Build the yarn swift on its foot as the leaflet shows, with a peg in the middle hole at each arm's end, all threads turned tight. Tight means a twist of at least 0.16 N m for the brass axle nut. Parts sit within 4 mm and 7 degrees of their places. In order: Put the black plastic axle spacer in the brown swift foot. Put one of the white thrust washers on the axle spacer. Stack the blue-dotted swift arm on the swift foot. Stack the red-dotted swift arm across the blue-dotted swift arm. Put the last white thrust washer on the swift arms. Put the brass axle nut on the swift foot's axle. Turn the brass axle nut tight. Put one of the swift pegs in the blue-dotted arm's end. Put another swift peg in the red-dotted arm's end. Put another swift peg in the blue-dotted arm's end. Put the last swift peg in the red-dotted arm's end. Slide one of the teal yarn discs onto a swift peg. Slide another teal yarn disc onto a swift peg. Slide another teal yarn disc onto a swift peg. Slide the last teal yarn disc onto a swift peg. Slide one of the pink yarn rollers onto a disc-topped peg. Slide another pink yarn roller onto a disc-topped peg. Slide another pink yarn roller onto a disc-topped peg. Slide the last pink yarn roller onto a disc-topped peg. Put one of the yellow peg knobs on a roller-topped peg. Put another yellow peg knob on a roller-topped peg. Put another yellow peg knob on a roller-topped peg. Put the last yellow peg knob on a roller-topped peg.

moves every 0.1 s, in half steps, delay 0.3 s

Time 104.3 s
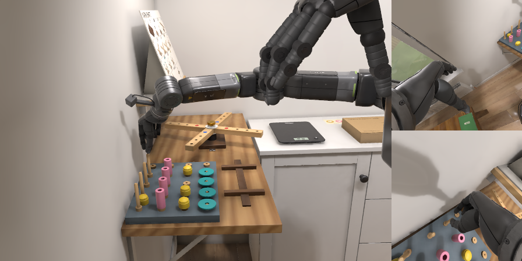C520 R451602493486599491450500587008t515530624i515562625m506544575r490540566l479539560e549555496 L531523338500600500600500493096t515512623i521394624m504394625r487393622l472396602e615506295

hold
hold
R505496503
hold
R504496505
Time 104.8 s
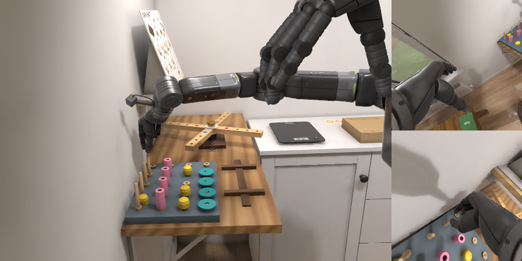C520 R451602493485599491450500587008t515530624i515562625m506544575r490540566l479539560e549555496 L531523338500600500600500493096t515512623i521394624m504394625r487393622l472396602e615506295

hold
hold
hold
R507518499
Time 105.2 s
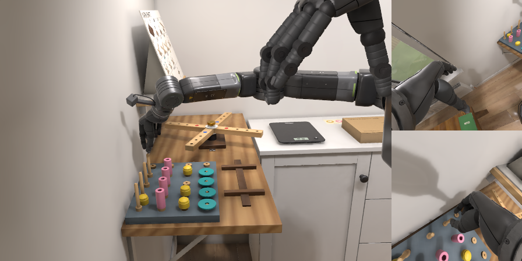C520 R452601494485599491450500587008t515530624i515562625m506544575r490540566l479539560e549555497 L532523338500600500600500493096t515512623i521394624m504394625r487393622l472396602e615506295

R510536499
R510544499
R504536502t500503500i500499500
R503522500t500505500i500497500
R501508502
